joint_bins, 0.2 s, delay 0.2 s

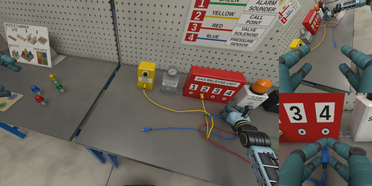R joints -23 27 21 107 22 -23 102, 498 -487 922, 90 -23 -36, -25 -97 -1, 0, tips 19 -2 131, 19 8 132, -19 11 130, -19 -14 130. L joints 18 57 36 112 -50 107 -145, 340 307 1280, 18 -87 -46, -93 0 -36, 51, tips 19 33 131, 19 -33 131, -19 -33 131, -19 33 131. Torso joints 758. Base. Head 0 48. Camera 131 0 1456, 67 0 -74, 0 -100 0

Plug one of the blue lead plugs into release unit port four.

148 142 119 114 135 111 128 0 128 128 128 128 128 128 128 128 128 128 128 128 128 128 127 128 128 128 128 116 128 128 128 128 128 128 128 128 128 128 128 128 128 128 128 128 128 128
